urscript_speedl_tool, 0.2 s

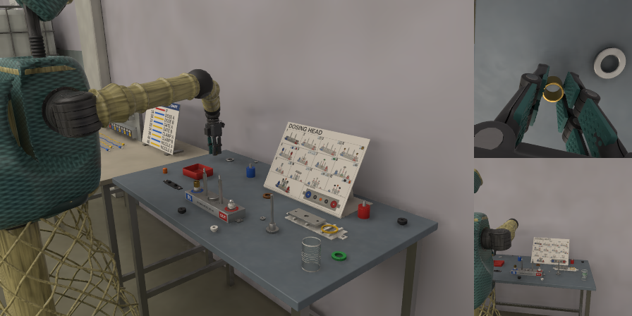R -140 618 2111, 1 100 -1, 60 -1 -80, 22. Base. Camera 668, -1 30 95, 100 4 0

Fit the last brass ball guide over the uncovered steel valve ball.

speedl(in_tool([-0.096, 0.174, -0.043, 0.00, 0.00, 0.00]), a=5)
rq_move(211)
set_base([0.000, 0.000, 0.00])
